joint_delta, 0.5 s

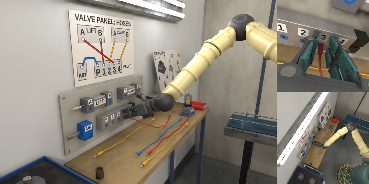R joints 128 30 29 109 24 50 128, 913 -228 136, 90 -10 -42, -12 -99 -1, 24. Torso joints 629. Camera 382 558 485, 50 -83 -24, -86 -51 0

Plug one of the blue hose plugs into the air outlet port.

R582520459521537326408508 T498
